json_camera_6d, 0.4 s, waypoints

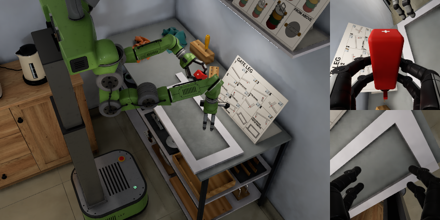R 225 53 1726, 1 68 73, -16 72 -67, 90, tips 19 -53 147, 18 53 147, -18 53 146, -18 -53 147. L 202 -189 1863, 68 73 1, -71 65 28, 34, tips 18 25 144, 18 -25 144, -18 -24 144, -18 26 145. Base. Camera 1463, -1 -68 -73
{"right": {"position": [0.225, 0.053, 1.726], "rotation": [0.986, 0.115, -0.119, -0.165, 0.723, -0.671], "gripper": 0.090, "thumb": [0.019, -0.053, 0.147], "index": [0.018, 0.053, 0.147], "middle": [-0.018, 0.053, 0.146], "ring": [-0.018, -0.053, 0.147]}, "left": {"position": [0.202, -0.189, 1.863], "rotation": [-0.202, 0.195, -0.960, -0.706, 0.650, 0.280], "gripper": 0.034, "thumb": [0.018, 0.025, 0.144], "index": [0.018, -0.025, 0.144], "middle": [-0.018, -0.024, 0.144], "ring": [-0.018, 0.026, 0.145]}, "base": [0.000, 0.000, 0.000]}

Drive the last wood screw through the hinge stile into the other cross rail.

{"right": {"position": [0.224, 0.053, 1.726], "rotation": [0.986, 0.115, -0.119, -0.165, 0.723, -0.671], "gripper": 0.090, "thumb": [0.019, -0.053, 0.147], "index": [0.018, 0.053, 0.146], "middle": [-0.018, 0.053, 0.146], "ring": [-0.018, -0.053, 0.146]}, "left": {"position": [0.248, -0.262, 1.897], "rotation": [0.054, -0.075, -0.996, -0.574, 0.814, -0.092], "gripper": 0.019, "thumb": [0.018, -0.021, 0.116], "index": [0.017, 0.032, 0.098], "middle": [-0.019, 0.032, 0.098], "ring": [-0.019, -0.033, 0.099]}, "base": [0.000, 0.000, 0.000]}
